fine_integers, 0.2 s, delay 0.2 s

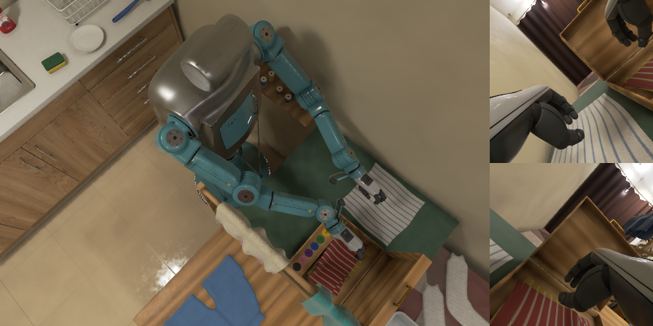R 743 -129 898, 40 -10 -91, 89 -21 41, 20, tips 15 29 124, 21 64 125, 4 64 125. L 703 91 879, 43 -3 -90, -90 8 -44, 20, tips 15 -29 124, 21 -64 125, 4 -65 125. Base. Camera 554 -439 2226, -25 25 -94, 81 59 -6
74295,-12930,89758,21853,17291,3692,1976,1522,2944,12405,2105,6420,12517,408,6421,12494,70287,9103,87923,-18912,20564,-4639,2030,1507,-2910,12408,2086,-6422,12500,419,-6459,12503,0,0,0

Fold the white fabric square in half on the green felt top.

74373,-12946,89706,21855,17305,3707,2004,1570,2869,12441,2104,6440,12522,402,6342,12520,70362,9074,87865,-18918,20558,-4618,2007,1527,-2893,12386,2087,-6463,12512,417,-6450,12505,-2848,-2367,964
